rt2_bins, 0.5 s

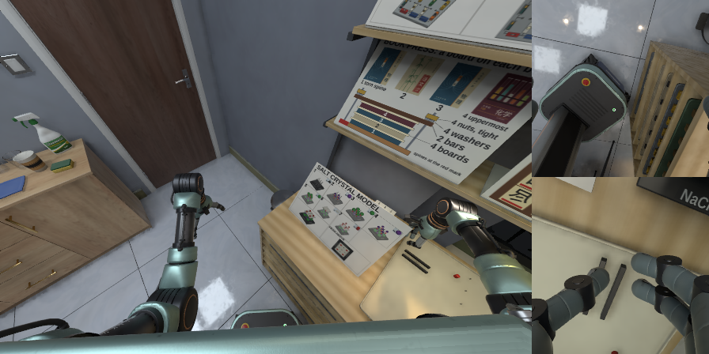R 394 -618 891, 0 0 -100, 88 -48 0, 16, tips 0 -17 145, 12 16 147, -12 16 147. L 475 213 965, 0 0 -100, 73 -68 0, 126, tips 0 75 145, 12 -74 147, -12 -74 147. Base. Camera 131 -6 1619, 65 -3 -76, -4 -100 0

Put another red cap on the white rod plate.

0 65 133 123 127 128 196 217 128 128 128 128 128 128 128 129 128 128 128 128 128 128 128 0 128 128 128 128 128 128 128 128 128 128 128 128
